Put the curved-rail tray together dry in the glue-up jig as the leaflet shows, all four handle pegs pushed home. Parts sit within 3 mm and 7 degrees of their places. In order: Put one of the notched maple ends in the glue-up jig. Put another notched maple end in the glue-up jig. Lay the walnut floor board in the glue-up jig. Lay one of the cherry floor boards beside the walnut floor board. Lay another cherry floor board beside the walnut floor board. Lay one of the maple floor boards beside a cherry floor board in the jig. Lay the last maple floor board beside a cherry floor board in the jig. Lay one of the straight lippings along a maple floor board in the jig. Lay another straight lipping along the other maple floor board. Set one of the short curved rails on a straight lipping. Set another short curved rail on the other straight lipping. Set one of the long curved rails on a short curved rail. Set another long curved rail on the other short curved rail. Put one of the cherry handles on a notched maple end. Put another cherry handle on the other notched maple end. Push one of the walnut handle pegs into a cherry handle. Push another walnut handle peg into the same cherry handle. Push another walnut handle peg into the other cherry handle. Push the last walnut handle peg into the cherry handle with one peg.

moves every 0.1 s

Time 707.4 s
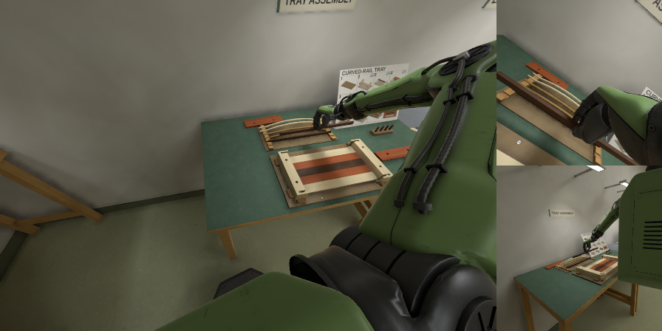C551 R579623402499599512479488597003t515539624i524557625m506557625r490538559e588532317 E477552

R518530478497500498500
R518527479497500498500
R513520484497500499500
R508512490498500499500
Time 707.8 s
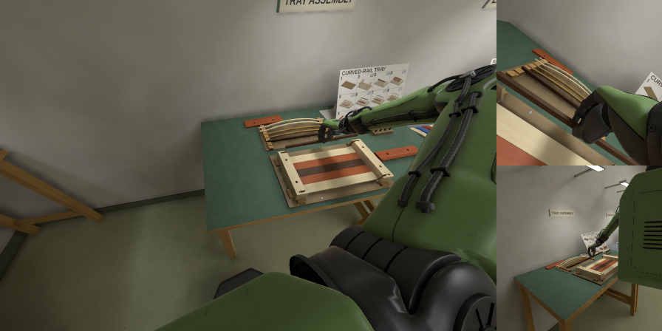C551 R585633394501600508479493597003t515539624i524557625m506557625r490538559e594538313 E477552

R503505496
hold
R499500500
hold
hold
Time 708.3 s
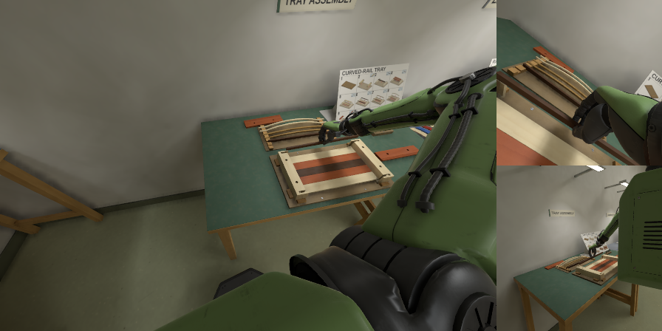C551 R586634393502600507479493597003t515539624i524557625m506557625r490538559e594538313 E477552

hold
hold
R500500499501501500500
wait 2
R499499500
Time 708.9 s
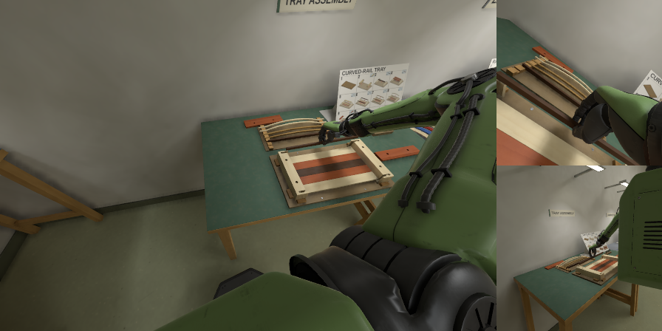C551 R586635393502600508479492598003t515539624i524557625m506557625r490538559e595538313 E477552

R499499500
hold
R500500500
R500504500e500504500
R500509500e501510499
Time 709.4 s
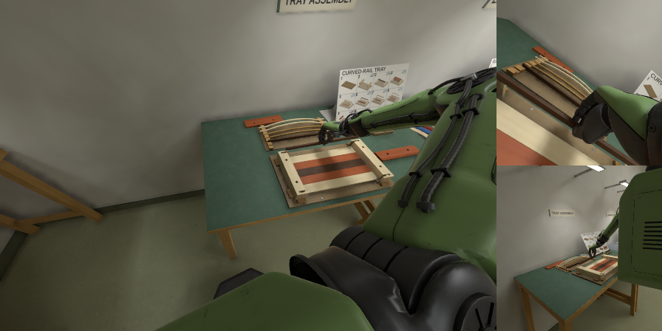C551 R586635393502600508479492598003t515539624i524557625m506557625r490538559e595538313 E477551

R500510500e501511499
R500505500e500506500
hold
hold
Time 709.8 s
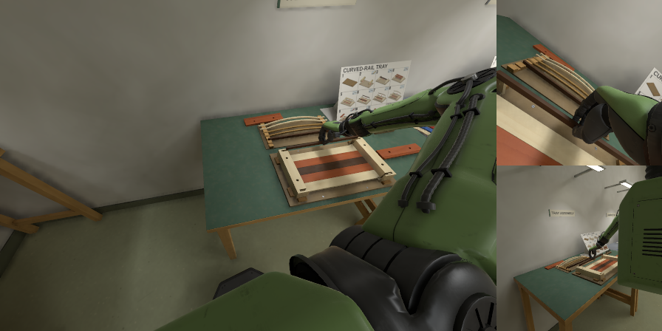C551 R586635393502600508479492598003t515539624i524557625m506557625r490538559e595538312 E477552

hold
hold
R500500500500499500500
R499500499500498500500
hold
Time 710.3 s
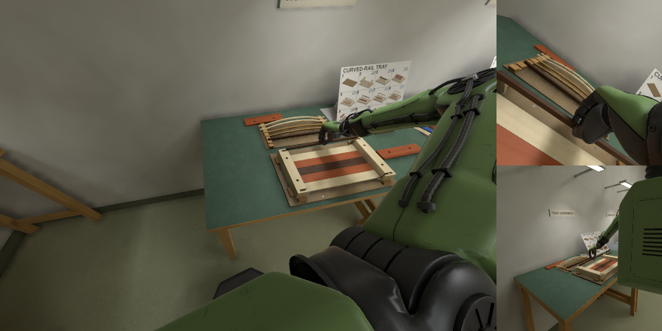C551 R586635392502600508478493597003t515539624i524557625m506557625r490538559e595538312 E477552

R500500499500499500500
hold
R500500500500499500500
R500500500
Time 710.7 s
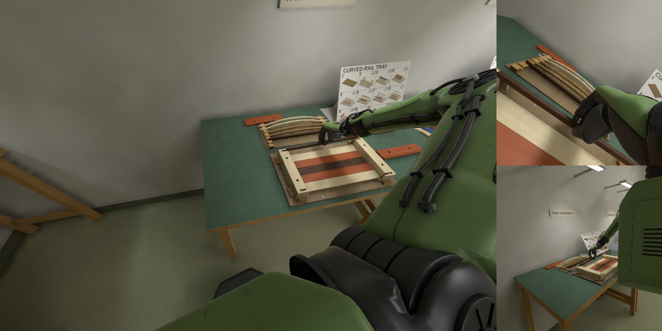C551 R586635392502600508477493597003t515539624i524557625m506557625r490538559e595539312 E477552

hold
R500501501500500500500
R499501501500501499500
R499500501
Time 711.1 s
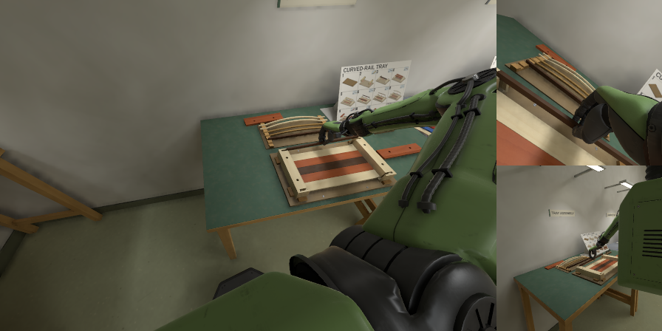C551 R586635392503600508477493597003t515539624i524557625m506557625r490538559e595538313 E477552

R499499500500500500500
hold
hold
hold
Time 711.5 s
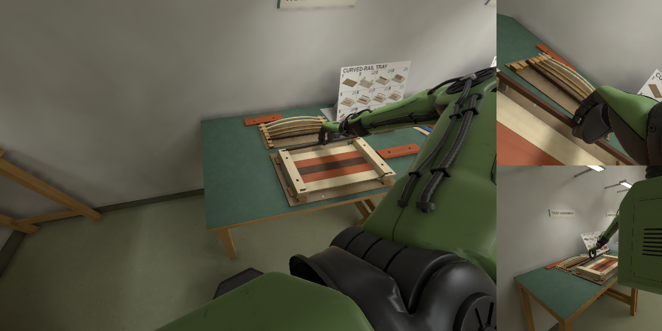C551 R586635392503600508477493597003t515539624i524557625m506557625r490538559e595538313 E477552

R500503500e500504500
R500506500e500507500
R500507500e500507500
hold
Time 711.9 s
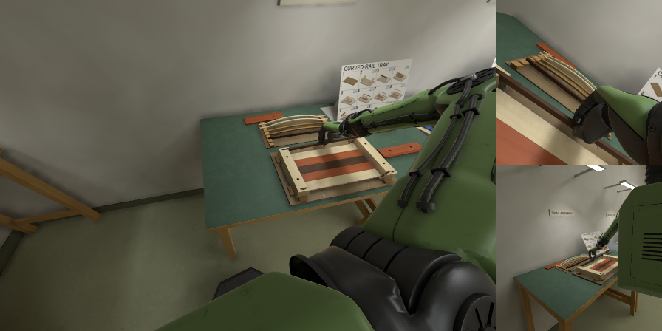C551 R586635392503600508477493597003t515539624i524557625m506557625r490538559e595538313 E477552

hold
hold
hold
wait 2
R500499499500500501500
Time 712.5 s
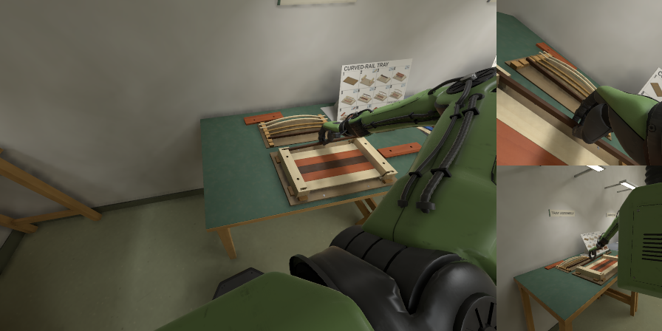C551 R586635392503600508477493597003t515539624i524557625m506557625r490538559e595538313 E477552

hold
R500500500500501500500
R499501500
R499502499
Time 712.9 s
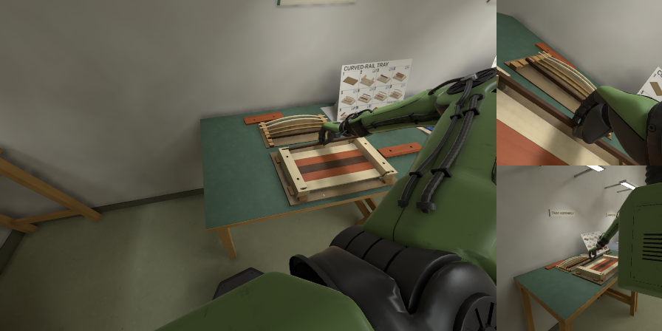C551 R586635392502600508478493597003t515539624i524557625m506557625r490538559e595538313 E477552

R500501498500501500500
R501501498
R500501498500501501500
R500501498
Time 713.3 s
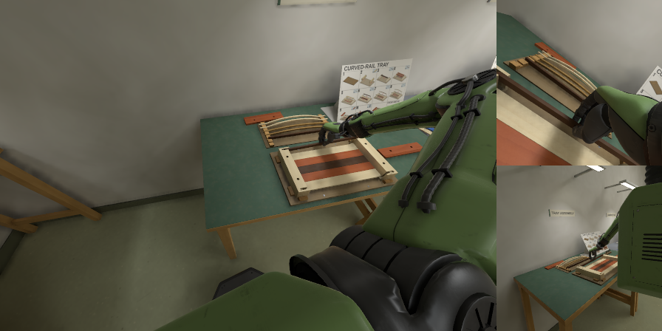C551 R586635392502600508479493598003t515539624i524557625m506558625r490538559e595539312 E477552

R500501498
R501502498500500500500
R500502498500500499500
R500501499500499499500
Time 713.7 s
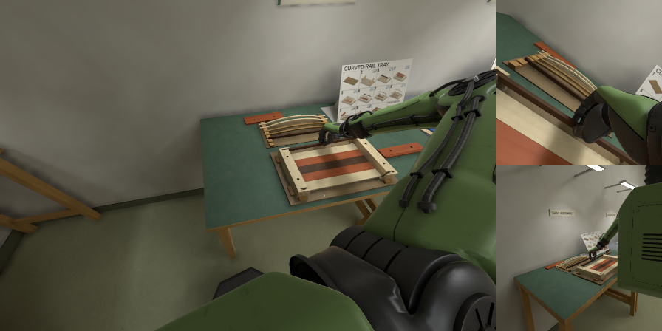C551 R586635392502600508480492598003t515540623i524558625m506558625r490538559e596539312 E477552

R499501500499499499500
hold
R500500499
R499500499
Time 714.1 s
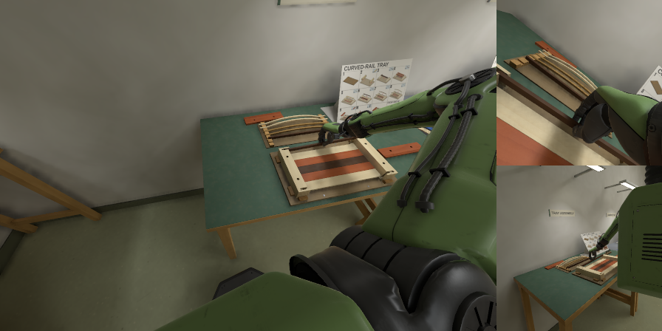C551 R586636392503600507479493598003t515540623i524558625m506558625r490538559e595539313 E477552

hold
R500503499
R500506499e501507499
R500507499e501507499
hold
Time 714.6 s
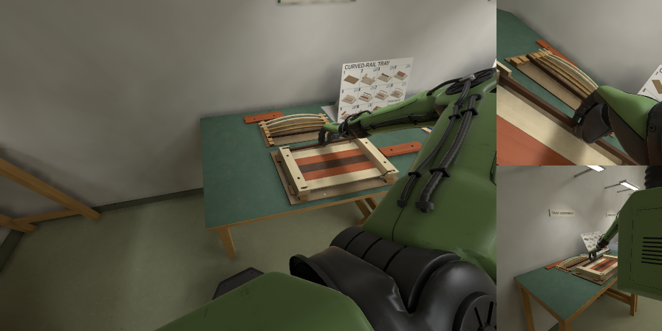C551 R586636392503600507479493598003t515540623i524558625m506558625r490538559e595539313 E477552

hold
hold
R498501500498500500500
R497501501496500500500
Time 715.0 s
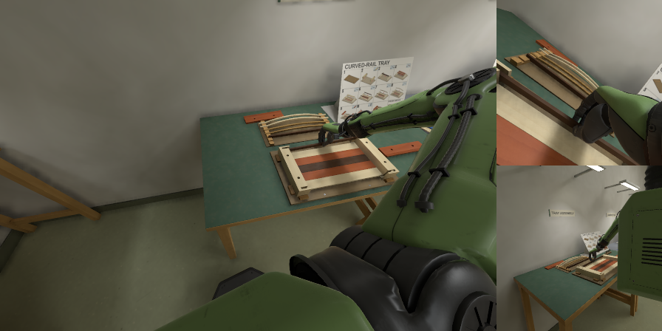C551 R586636392503600506479494598003t515540623i524558625m506558625r490538559e594538313 E477552

R498501501
hold
hold
hold
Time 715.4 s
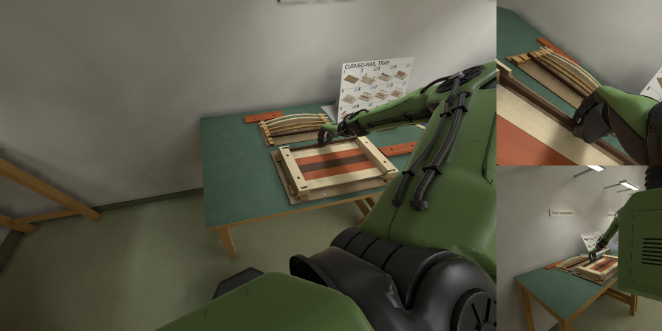C551 R585637392503600504479497598003t515539624i524557625m506558625r490538559e592538315 E477552

R499501500
R499504500e500505500
R499507500e500508500
R499506500e500507500
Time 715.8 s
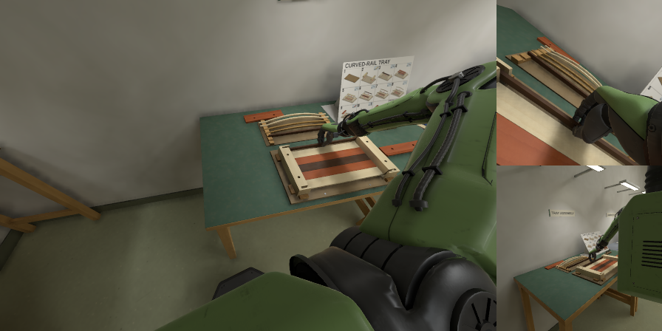C551 R585637392503600504479497598003t515539624i524557625m506558625r490538559e592538315 E477552

hold
hold
Rt501510496i499494498
Rt501504499i500497499m500497499
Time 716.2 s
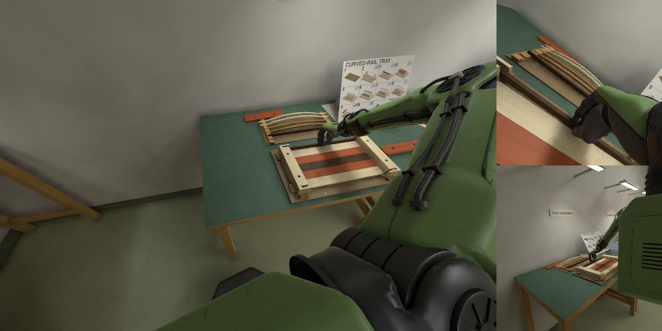C551 R585636392503600504479497598003t515539624i524557625m506558625r490538559e592538315 E477552

Rt500499500i500501500m500501500
Rt500499500i500502500m500502500
Rt500498500i500503500m500503500
hold
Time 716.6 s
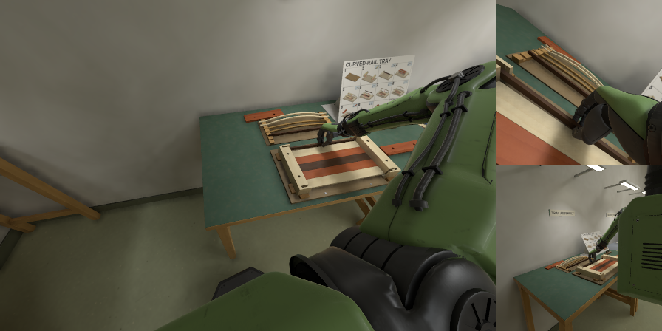C551 R585636392503600504479497598008t514537624i524560625m506560625r490538559e592538315 E477552

Rm500501500
Rt501497500r500501503
Rr500501505
hold
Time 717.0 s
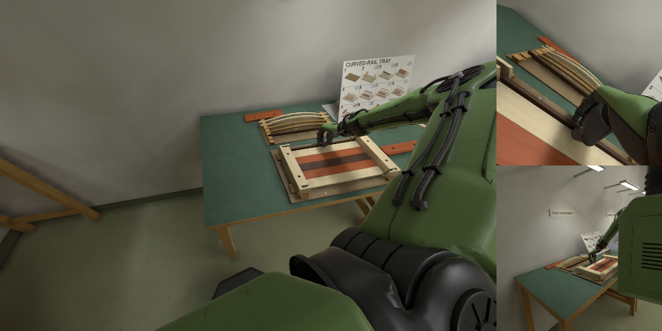C551 R585636392503600504479497598011t515535624i524561625m506561625r490539561e592538315 E477552

Rt500498500r500501504
hold
Rr500501502
hold
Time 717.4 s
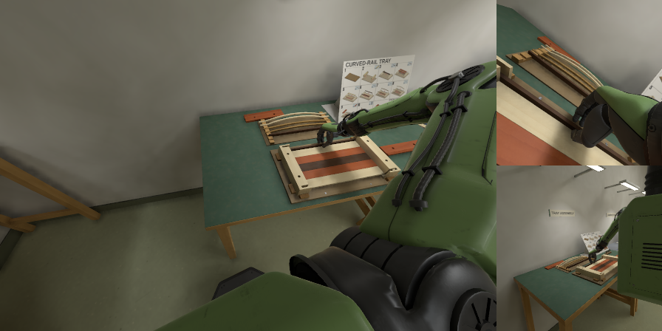C551 R585636392503600504479497598013t515532624i524561625m506561625r490540566e592538315 E477552

R500496500e500496500
R500488500e500489500
R499481499e500481500
R499478499e500478500
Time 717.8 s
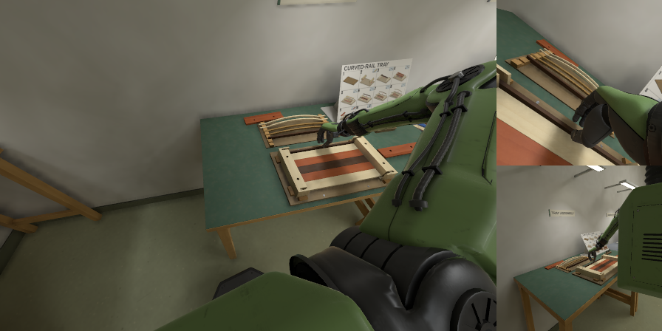C551 R585636392503600504479497598013t515532624i524561625m506561625r490540566e592539315 E477552

R499480499e500480500
R500486499e500487500
Re500495500
hold
